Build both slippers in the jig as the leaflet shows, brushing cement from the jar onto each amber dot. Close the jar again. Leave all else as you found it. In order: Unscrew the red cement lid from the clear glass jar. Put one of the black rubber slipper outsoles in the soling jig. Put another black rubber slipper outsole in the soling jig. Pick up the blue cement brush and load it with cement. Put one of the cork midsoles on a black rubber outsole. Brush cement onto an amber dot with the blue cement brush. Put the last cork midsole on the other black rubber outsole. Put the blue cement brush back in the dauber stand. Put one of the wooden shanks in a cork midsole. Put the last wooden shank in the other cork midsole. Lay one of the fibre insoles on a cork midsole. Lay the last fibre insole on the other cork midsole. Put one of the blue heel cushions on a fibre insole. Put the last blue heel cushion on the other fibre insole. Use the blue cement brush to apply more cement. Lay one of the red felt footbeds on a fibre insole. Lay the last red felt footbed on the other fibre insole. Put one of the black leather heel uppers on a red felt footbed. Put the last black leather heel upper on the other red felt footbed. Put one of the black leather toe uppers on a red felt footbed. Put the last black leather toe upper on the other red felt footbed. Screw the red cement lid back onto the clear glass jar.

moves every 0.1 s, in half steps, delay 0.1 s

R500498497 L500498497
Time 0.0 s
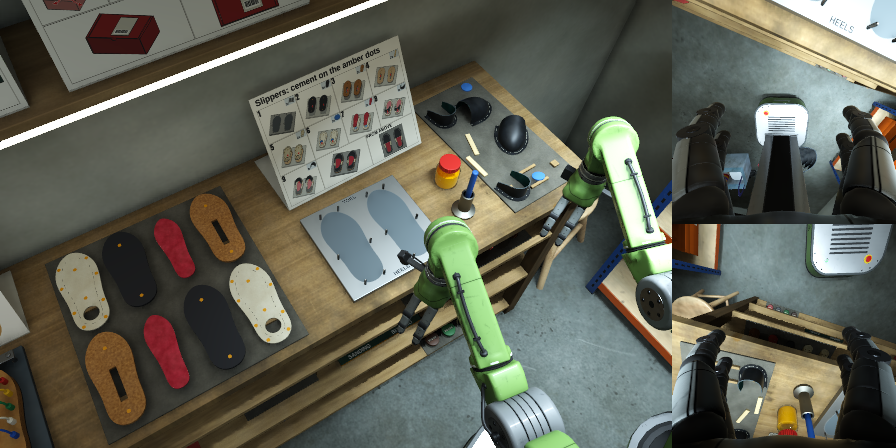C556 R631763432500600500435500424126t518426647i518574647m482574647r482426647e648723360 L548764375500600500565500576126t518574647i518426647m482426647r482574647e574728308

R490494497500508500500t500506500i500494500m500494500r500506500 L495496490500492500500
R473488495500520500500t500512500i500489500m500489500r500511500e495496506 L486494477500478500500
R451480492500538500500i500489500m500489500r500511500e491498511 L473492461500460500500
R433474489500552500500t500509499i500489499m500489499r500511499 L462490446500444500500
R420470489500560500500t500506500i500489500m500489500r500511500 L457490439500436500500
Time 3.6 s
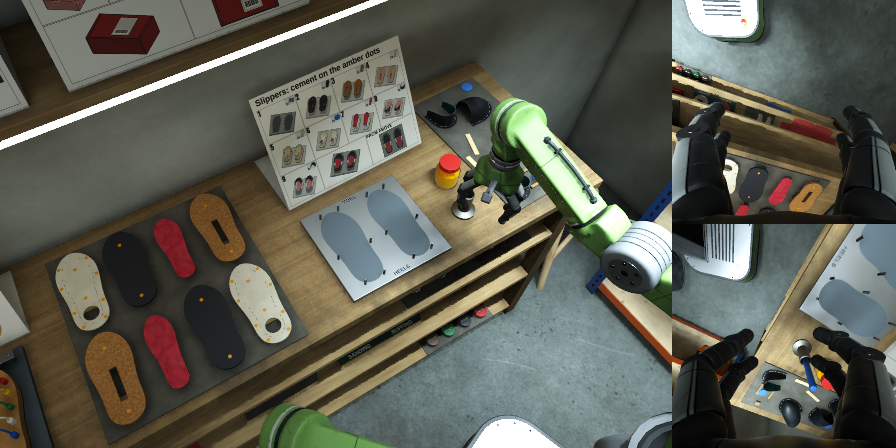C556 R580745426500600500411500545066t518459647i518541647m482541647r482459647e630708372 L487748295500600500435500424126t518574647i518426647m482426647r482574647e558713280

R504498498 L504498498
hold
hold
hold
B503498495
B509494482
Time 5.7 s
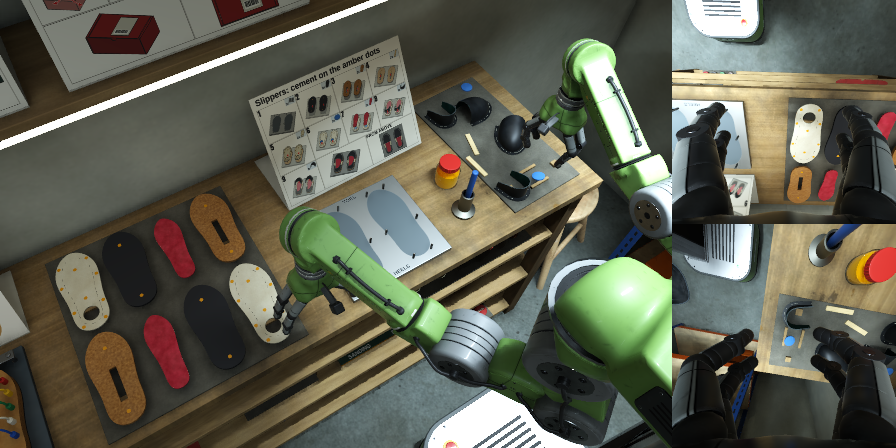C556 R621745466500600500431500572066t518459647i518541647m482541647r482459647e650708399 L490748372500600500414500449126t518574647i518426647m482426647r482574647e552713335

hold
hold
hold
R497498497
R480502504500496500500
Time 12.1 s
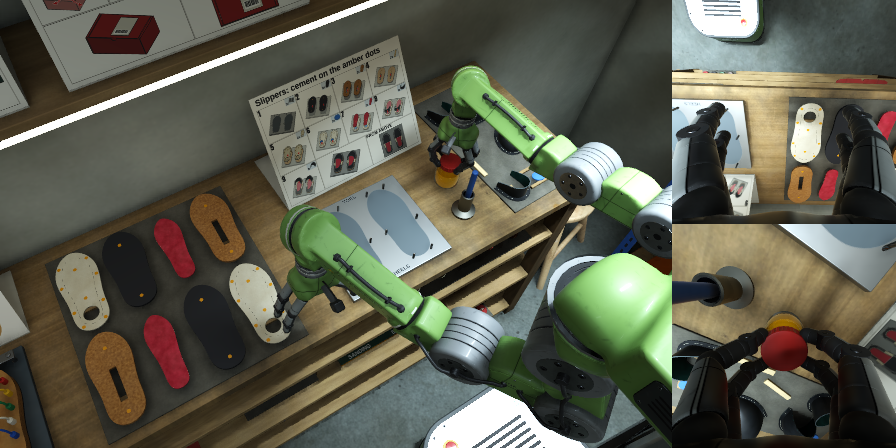C556 R573774481500600500412500548033t519476646i518525646m482526646r482476646e622713421 L490747372500600500414500449126t518574647i518426647m482426647r482574647e552713335

R505446497500502500500
R522424495500508500500
R541414493500518500500
R561416487500530500500
R577424481498540499500
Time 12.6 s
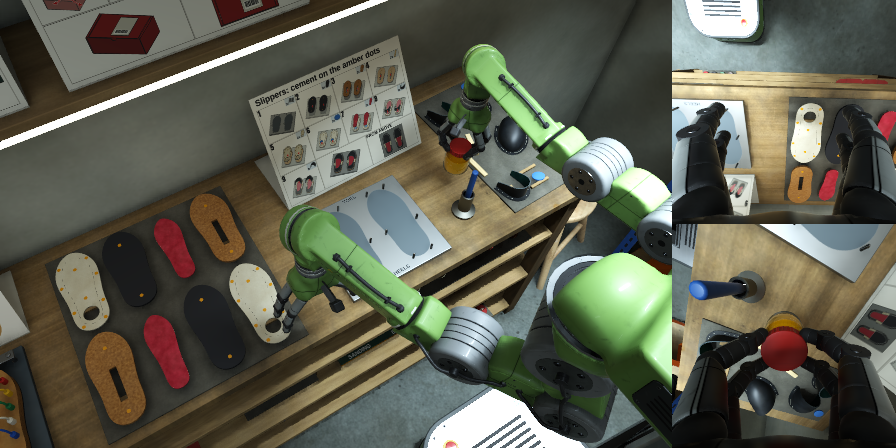C556 R580756480499600501419499559033t519476646i518525646m482526646r482476646e627707418 L490747372500600500414500449126t518574647i518426647m482426647r482574647e552713335

R585438475498548499500
R586450471498556499500
R578464462497562500500
R563474457497564500500e540488460
R545486451497566497500e528502461
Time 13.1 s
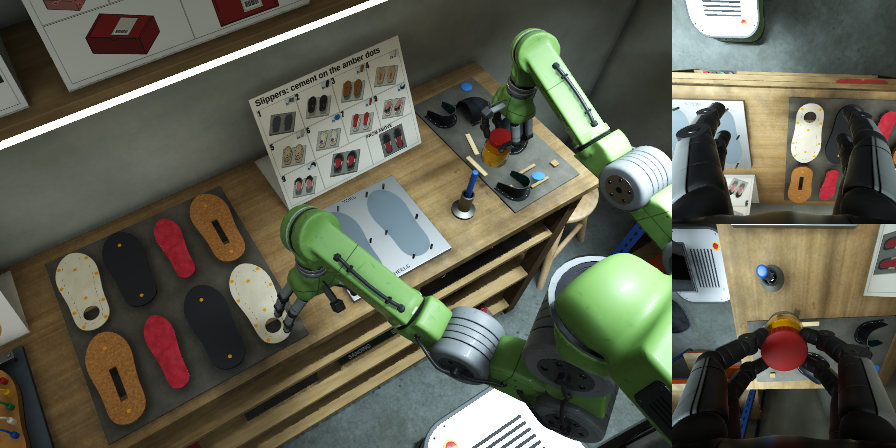C556 R599744471498600501457498590033t519476646i518525646m482525646r482476646e640702407 L490747372500600500414500449126t518574647i518426647m482426647r482574647e552713335

R526494446497566497500e520510462
R506506441498564499500e513516461
R488514437498564499500e509522462 Le499498502
R469526431497564500500
R456536428497562500500
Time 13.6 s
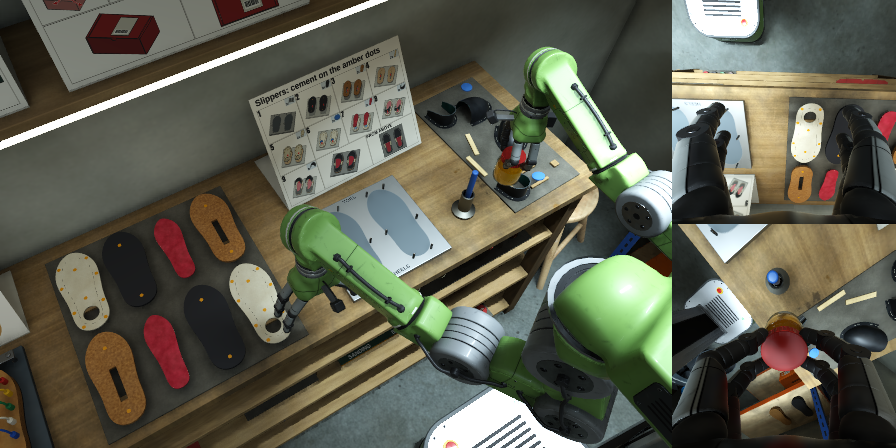C556 R599746456499600501515499599033t519476646i518525646m482525646r482476646e643708396 L490747372500600500414500449126t518574647i518426647m482426647r482574647e552712335

R447548433498556499500
R443558438498548499500
R448572450499538502500
R459580462500528503500
R477572478502516501500
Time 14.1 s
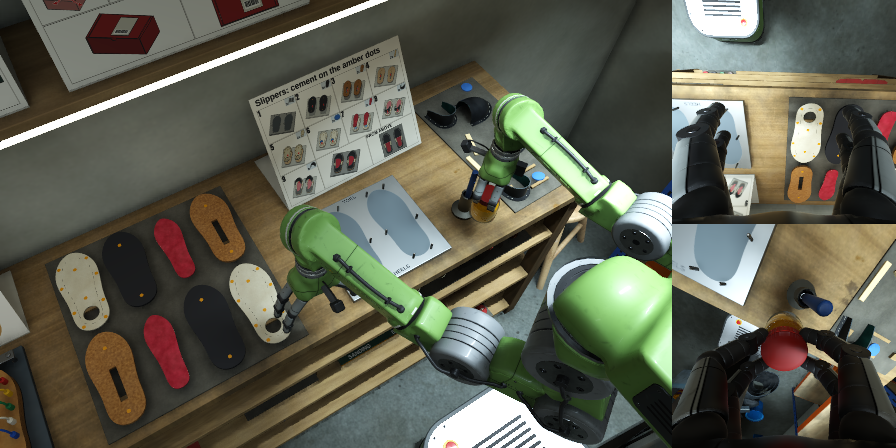C556 R585763442500600500553500585033t519476646i518525646m482525646r482476646e641715390 L490747372500600500414500449126t518574647i518426647m482426647r482574647e552712335

R491556489
R500536497i501464483m501464483r501535483
R503520500499500502500i501464483m501464483r501535483
R503508500i501464483m501464483r501535483
Ri501464483m501464483r501535484
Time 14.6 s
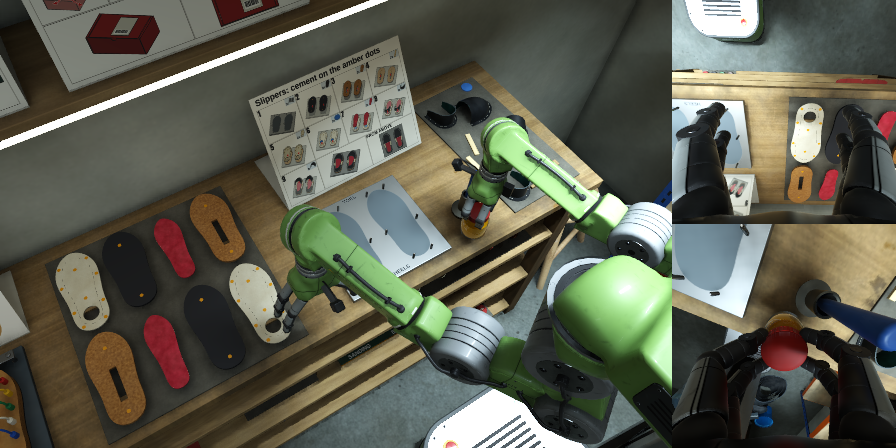C556 R584773440500600500555500583033t519476646i518525646m482525646r482476646e641719390 L490747372500600500414500449126t518574647i518426647m482426647r482574647e552712335

R501500498502500501500i501464483m501464483r501535484
Ri502464483m502464483r502535484
Ri502464483m502464483r502535484
Ri502464483m502464483r502535484
Ri502464483m502464483r502535484
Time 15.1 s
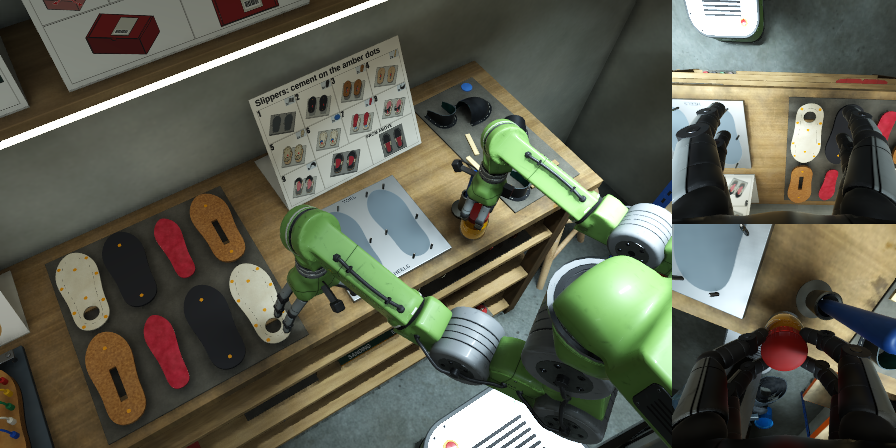C556 R584773440500600500555500583033t519476646i518525646m482525646r482476646e642719389 L490747372500600500414500449126t518574647i518426647m482426647r482574647e552712335

R504502498i502464483m502464483r502535484
R504506498i502464483m502464483r502535484
R503506500i502464483m502464483r502535484
R503504500i502464483m502464483r502535484
R501504498t498524490i502464483m502464483r502535484
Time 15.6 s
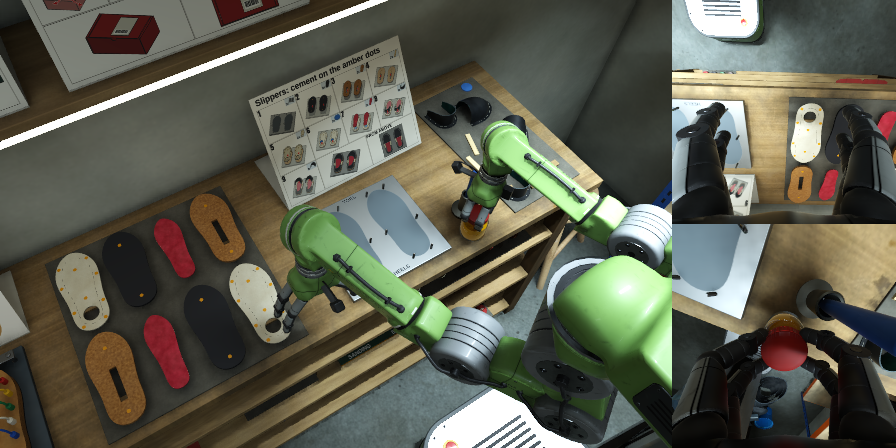C556 R584775440500600500555500583033t519476646i518525646m482525646r482476646e642720389 L490747372500600500414500449126t518574647i518426647m482426647r482574647e552712335

R501504498i502464483m502464483r502535484
R501502498i502464483m502464483r502535484
R503502500i502464483m502463483r502535484
R503504500i502464483m502464484r502535484
R501504498i502464483m502464484r502535484
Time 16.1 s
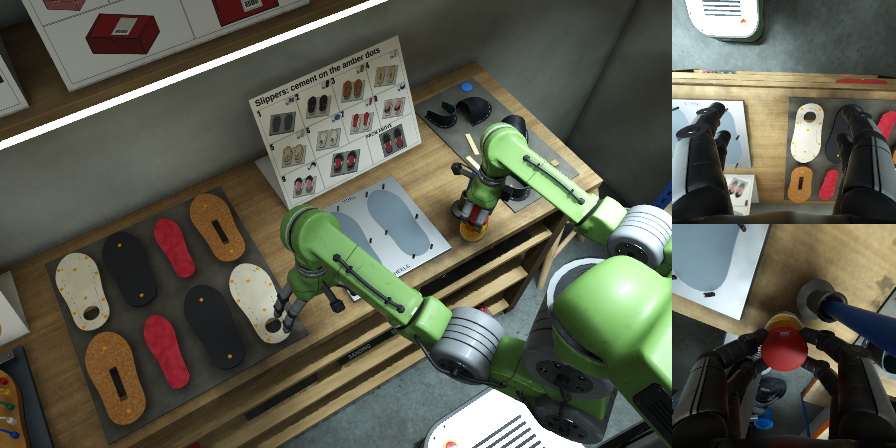C556 R584776440500600501555500583033t519476646i518525646m482526646r482476646e642720389 L490747372500600500414500449126t518574647i518426647m482426647r482574647e552712335

R503498500i502464483m502464484r502535484
Ri502464483m502464483r502535484
Ri502464483m502463483r502535484
R501498498i502464483m502464484r502535484
Ri502464483m502464484r502535484
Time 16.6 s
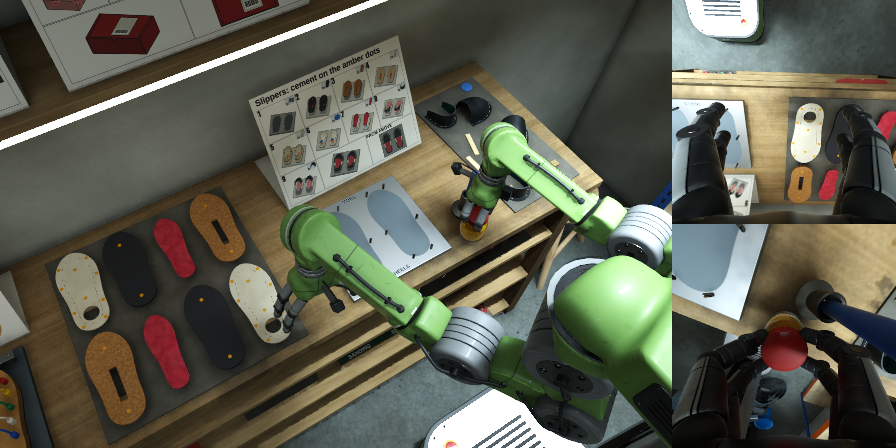C556 R584776441500600500555500583033t519476646i518525646m482526646r482476646e642720389 L490747372500600500414500449126t518574647i518426647m482426647r482574647e552712335

Ri502464483m502464483r502535484
Ri502464483m502464483r502535484 Lt500499500i500501500m500501500r500499500
Ri502464483m502464483r502535483 L507504504495506503500t500493500i500507500m500507500r500493500
Ri502464483m502464483r502535483 L515514510488514508500t500488500i500512500m500512500r500488500
Ri502464483m502464483r502535484 L526526519478524513500t500489500i500511500m500511500r500488500
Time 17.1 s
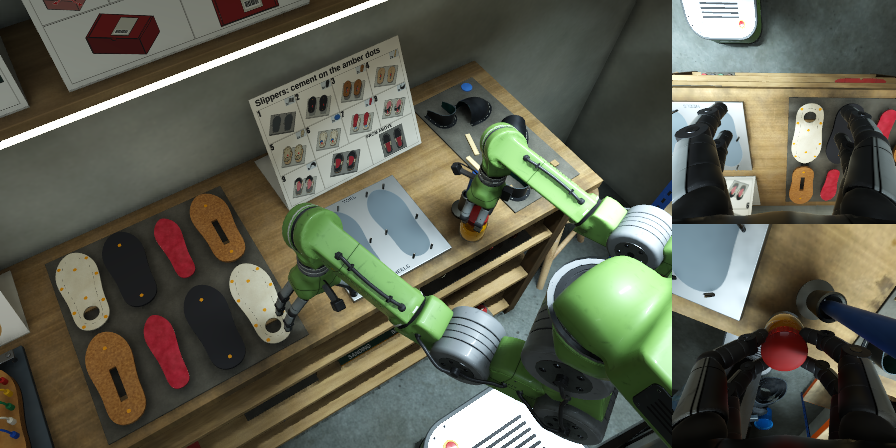C556 R584776440500600501555500583033t519476646i518525646m482526646r482476646e642720389 L491749373498600496412496453118t518567647i518433647m482433647r482567647e554713336

Ri502464483m502464483r502535484 L537534527470534516500t500491500i500511500m500511500r500489500
Ri502464483m502464483r502535484 L545536531467540519500t500494500i500511500m500511500r500489500
Ri502464483m502464483r502535484 L547536528467544519500t500495500i500511500m500511500r500489500
Ri502464483m502464483r502535484 L549534526469544521500t500495500i500511500m500511500r500489500
R503498497i502464483m502464483r502535484 L549532523470544519500t500493500i500510500m500510500r500490500
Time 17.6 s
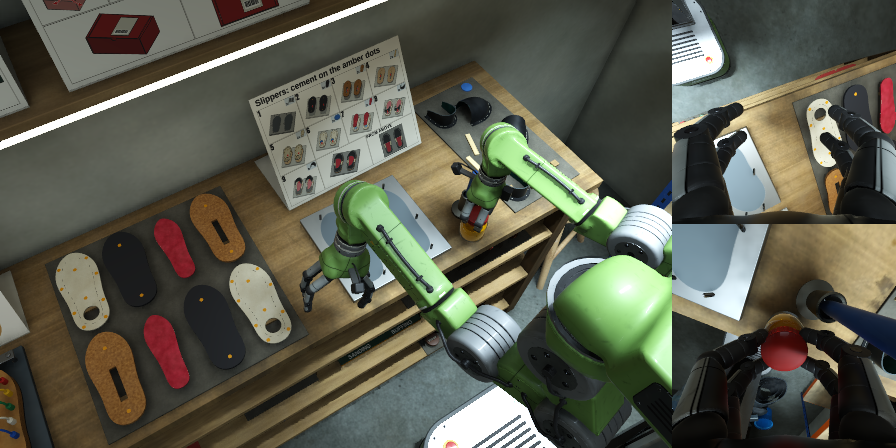C556 R584776441500600500555500583033t519476646i518525646m482526646r482476646e642720389 L500757379478594475404474487093t518557647i518448647m482448647r482552647e561718338

Ri502464483m502464483r502535484 L549530523470546519500t500492500i500504500m500504500r500496500
Ri502464483m502464483r502535484 L550526522473546519500t500492500i500504500m500504500r500496500
Ri502464483m502464483r502535484 L550526519473546519500t500501500
Ri502464483m502464483r502535484 L548524518475548520500t500495500i500515499m500515499r500485499
Ri502464483m502464483r502535484 L549522516476548519500t500499500i500501500m500501500r500499500
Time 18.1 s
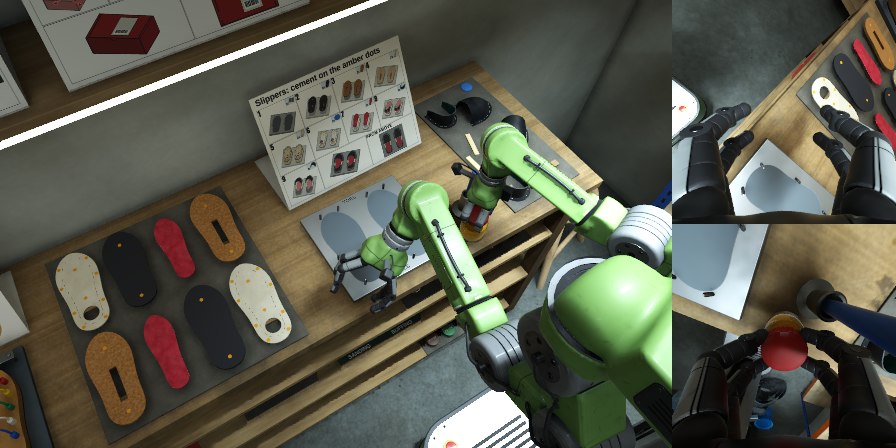C556 R584776440500600500555500583033t519476646i518525646m482526646r482476646e642720389 L513765385446578467418460540075t518549647i518458647m482458647r482542647e573725334

Ri502464483m502464483r502535484 L548518515476548519500t500495500
Ri502464483m502464483r502535484 L548518515477548520500i500494500m500494500
Ri502464483m502464483r502535484 L548518515479548521500
Ri502464483m502464483r502535484 L548516512479548521500
Ri502464483m502464483r502535484 L548514512479548521500
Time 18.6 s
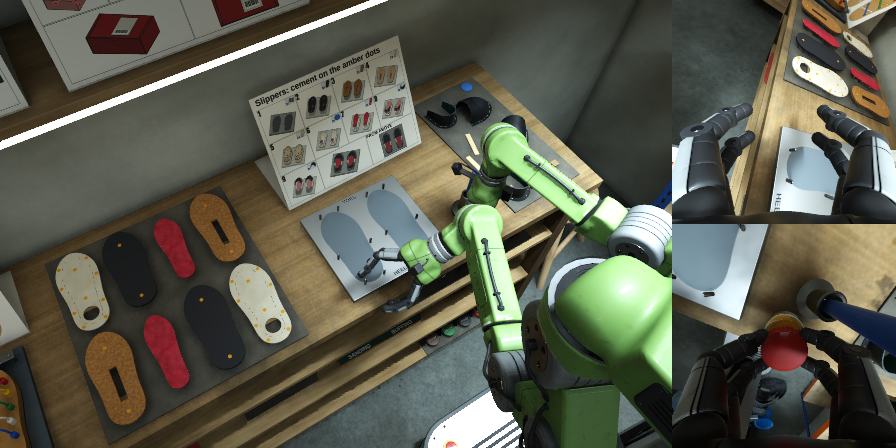C556 R584776440500600500555500583033t519476646i518525646m482526646r482476646e642720389 L524769390424561480448459575071t518544647i518457647m482457647r482543647e577729326

Ri502464483m502464483r502535484 L549514513480548520500
Ri502464483m502464483r502535484 L549512513480550520500
Ri502464483m502464483r502535484 L549512513482550521500e491502461
Ri502464483m502464483r502535484 L549512513483550523500e489500464
Ri502464483m502464483r502535484 L552514513483550523500e485500466
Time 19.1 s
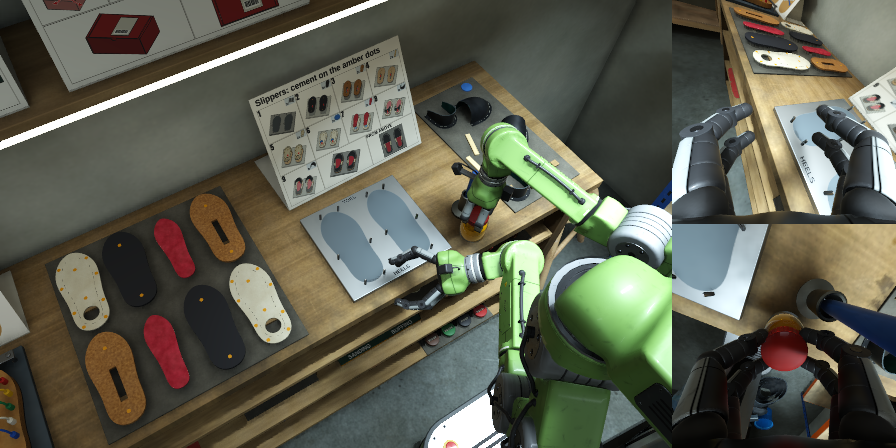C556 R584776440500600500555500583033t519476646i518525646m482526646r482476646e642720389 L537772395410542512500471596071t518544647i518457647m482457647r482543647e576731314

Ri502464483m503464483r503535484 L552514513485550521500e481502467
Ri503464483m503464483r503535484 L556512514485550521500e475502468
Ri503464483m503464483r503535484 L559514514486552522500
Ri503464483m503464483r503535484 L561514515487552521500e472510474
Ri503464483m503464483r503535484 L564516518489552519500
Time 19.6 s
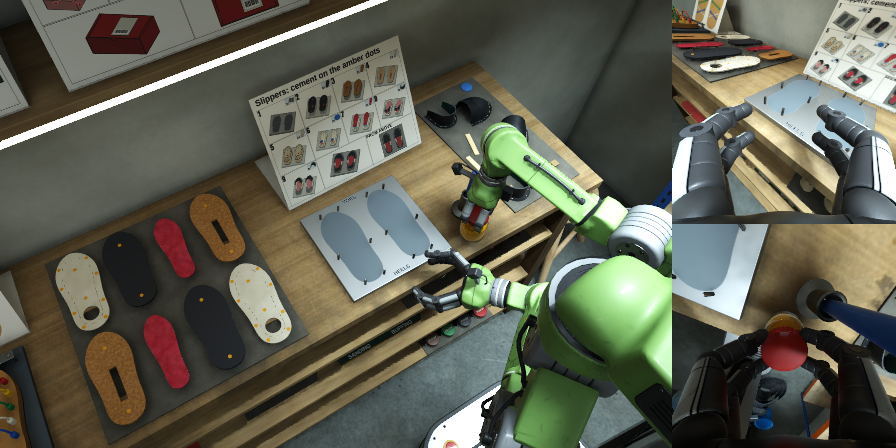C556 R584776440500600500555500583033t519476646i518525646m482526646r482476646e642721389 L553775401417528548547489588071t518544647i518457647m482457647r482543647e570732307

Ri503464483m503464483r503535484 L572520520490554521500
Ri503464483m503464483r503535484 L578522522492554519500
Ri503464483m503464483r503535484 L584524528493552515500
Ri503464483m503464483r503535484 L588524536495550512500
Ri503464483m503464483r503535484 L589520547499544504500
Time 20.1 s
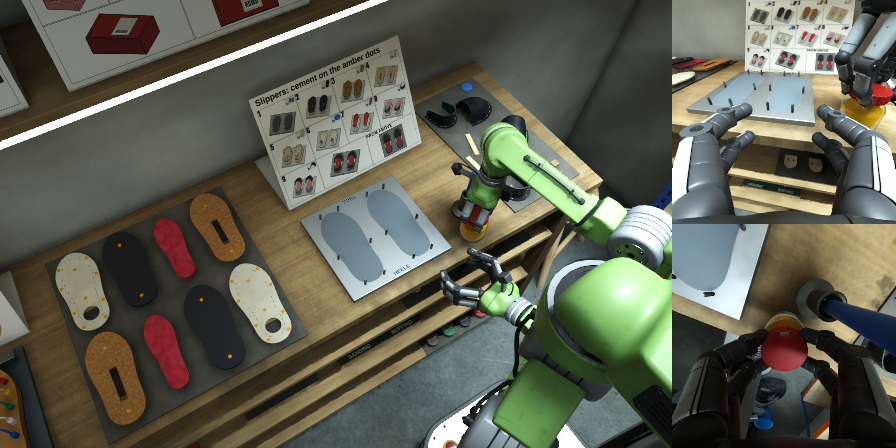C556 R584776440500600500555500583033t519476646i518525646m482526646r482476646e642721389 L574781409444521580582505557071t518544647i518457647m482457647r482543647e565734306

Ri503464483m503464483r503535484 L585514560501534498500
Ri503464483m503464483r503535484 L569506570502524494500
Ri503464483m503464483r503535484 L550498574505516491500
Ri503464483m503464483r503535484 L521500568504508493500
Ri503464483m503464483r503535484 L496508557
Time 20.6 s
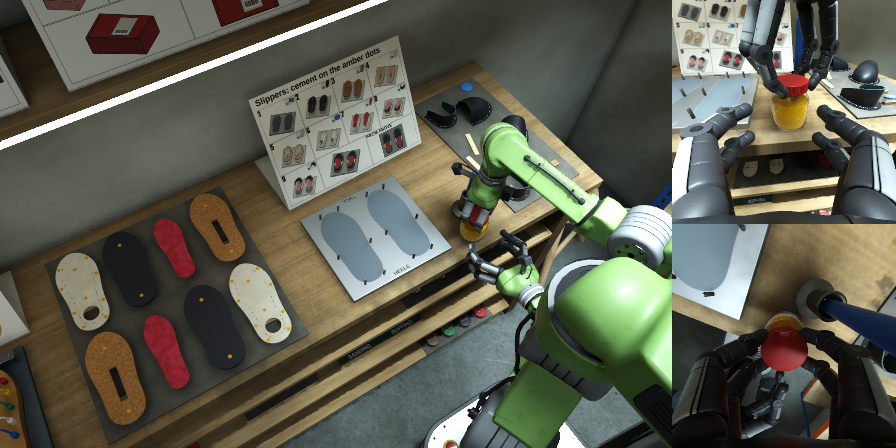C556 R584776440500600500555500583033t519476646i518525646m482526646r482476646e642721389 L590783427461520590592501540071t518544647i518457647m482457647r482543647e573738314

Ri503464483m503463483r503535484 L481512547
Ri503464483m503464483r503535484 L480512541500500497500
Ri503464483m503464483r503535484 L483510535
Ri503464483m503464483r503535484 L485506529
Ri503464483m503464484r503535484 L490506521
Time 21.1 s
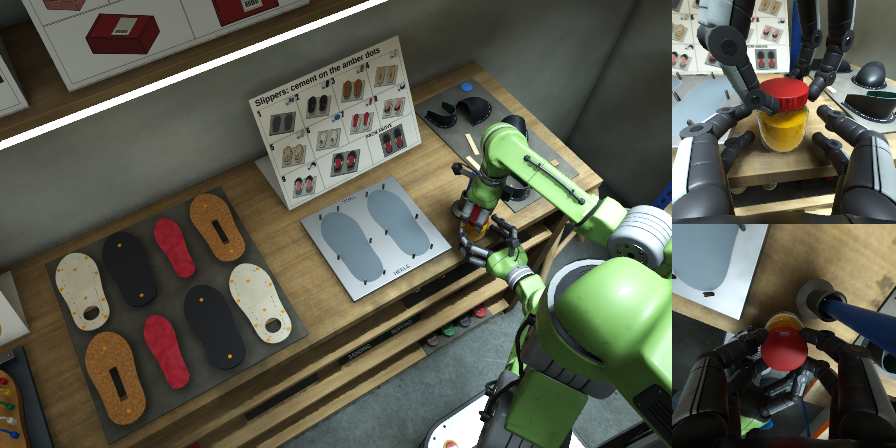C556 R584776440500600500555500583033t519476646i518525646m482526646r482476646e642721389 L586786437462521590592500539071t518544647i518457647m482457647r482543647e577740319

Ri503464483m503464484r503535484 L494504516
Ri503464483m503463483r503535484 L496502507
Ri503464483m503463483r503535484
Ri503464483m503464483r503535484
Ri503464483m503464484r503535484
Ri503464483m503464484r503535484 Li500501500m500501500r500499500
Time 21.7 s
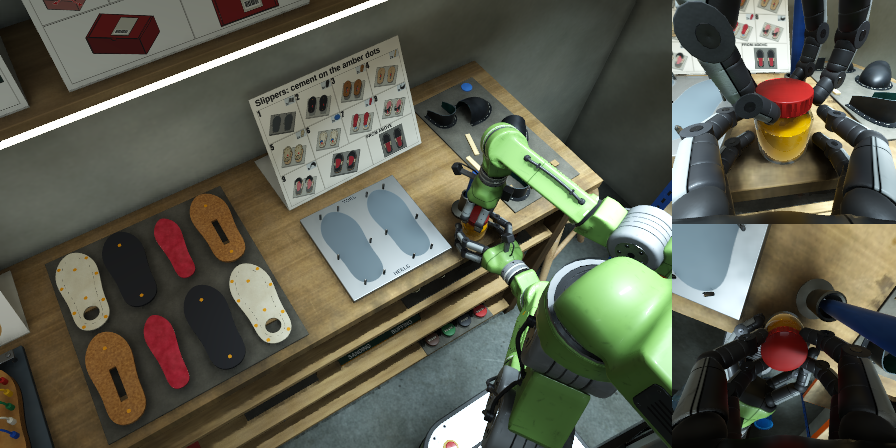C556 R584776440500600500555500583033t519476646i518525646m482526646r482476646e642721389 L585787440462521590592500539071t518544647i518457647m482457647r482543647e578741321

Ri503464483m503464484r503535484 Lt500496500i500505500m500505500r500495500
Ri503464483m503463483r503535484
Ri503464483m503463483r503535484 Lt500495500i500505500m500505500r500495500
Ri503464483m503464484r503535484 Lt500495500i500505500m500505500r500495500
Ri503464483m503464484r503535484 Lt500495500i500505500m500505500r500495500
Ri503464483m503464484r503535484 Lt500495500i500505500m500501500r500495500
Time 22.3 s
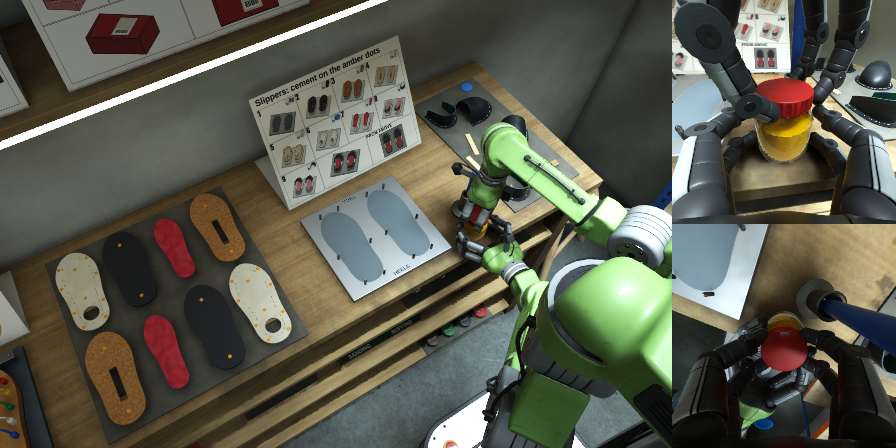C556 R584776440500600500555500583033t519476646i518525646m482526646r482476646e642721389 L585787440462521590592500539059t518537647i518463647m482462647r482537647e578741321

Ri503464483m503464484r503535484 Lt500498500i500502500m500502500r500498500
Ri503464483m503464483r503535484 Lt500488498i500517497m500518497r500483497
Ri503464483m503463483r503535484 Lt500478494i500532491m500533491r500469491
Ri503464483m503464484r503535484 Lt500472491i500540486m500541486r500460486
Ri503464483m503464484r503535484 Lr500461486
R501498498498498499500i503464483m503464484r503535484
R500498500498484499500i503464483m503464483r503535484
